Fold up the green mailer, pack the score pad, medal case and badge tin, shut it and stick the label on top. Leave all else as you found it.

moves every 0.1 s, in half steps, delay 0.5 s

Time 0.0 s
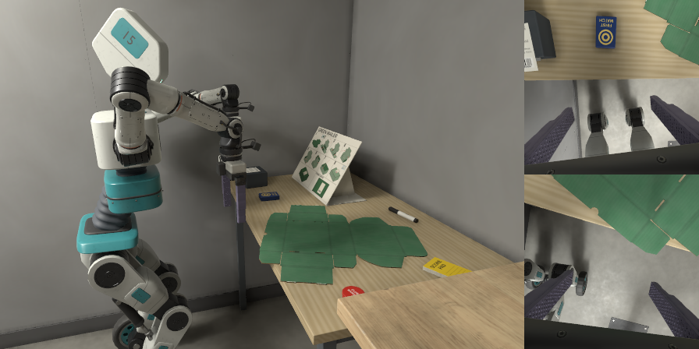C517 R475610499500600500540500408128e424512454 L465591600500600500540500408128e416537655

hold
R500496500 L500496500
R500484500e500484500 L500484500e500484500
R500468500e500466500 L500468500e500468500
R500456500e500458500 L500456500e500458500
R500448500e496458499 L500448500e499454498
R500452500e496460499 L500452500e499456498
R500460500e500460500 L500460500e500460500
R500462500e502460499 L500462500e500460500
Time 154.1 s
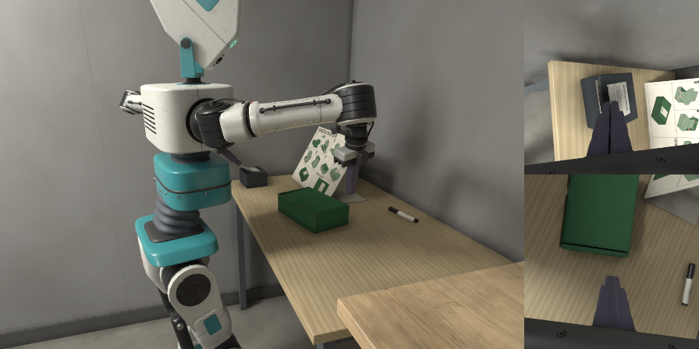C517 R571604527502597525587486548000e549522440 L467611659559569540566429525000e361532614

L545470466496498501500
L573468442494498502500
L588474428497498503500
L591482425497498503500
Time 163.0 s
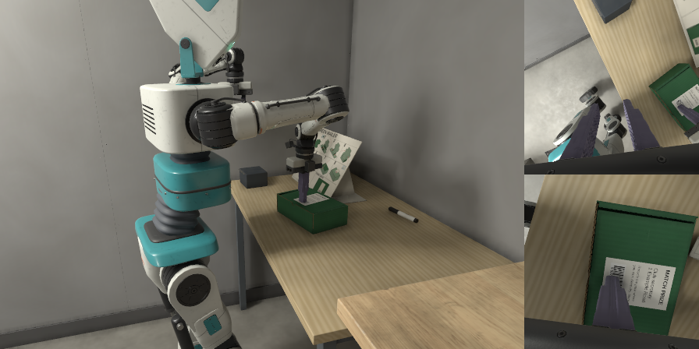C517 R534623556498600505587499549000e544526484 L472558592500600500600500498040e411508632

R518450485506500498500
R538466470506498500500
R559472455508498499500
R571476442508500499500e515490419
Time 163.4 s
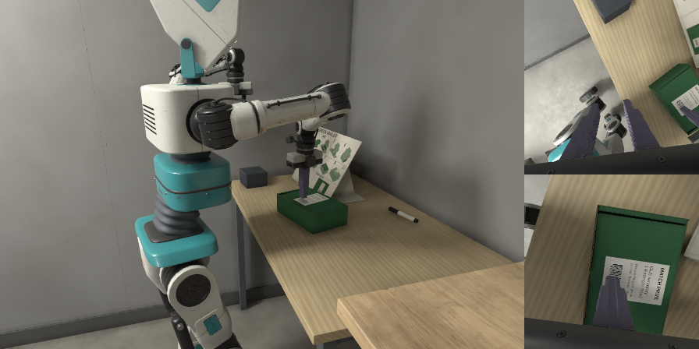C517 R535614556498600508587498549000e545521481 L472558592500600500600500498040e411508632

R576478438508500497500
R578478438509500497500
R580478435510500499500
R580478435510498499500e497508417
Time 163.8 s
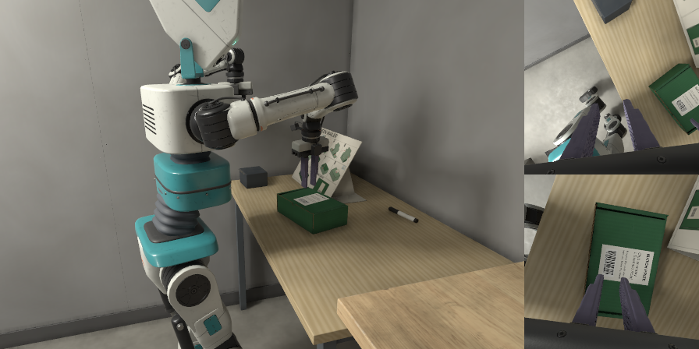C517 R543605549499599513587494549040e548517468 L472558592500600500600500498040e411508632

R573480440508498497500e494506432
R545488464506500498500e495502461
R515496489
hold
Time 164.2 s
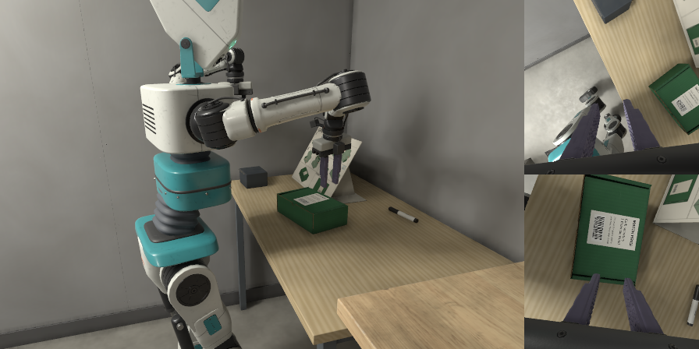C517 R560600535501598521587489549040e549517449 L472558592500600500600500498040e411508632

hold
hold
hold
hold
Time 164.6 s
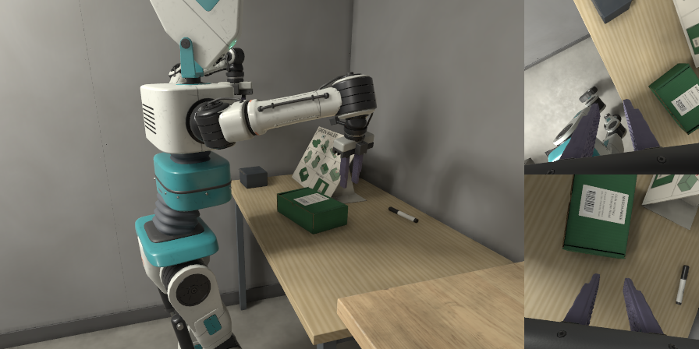C517 R570597527501597525586486549040e548517439 L472558592500600500600500498040e411508632

R498502501
hold
hold
hold
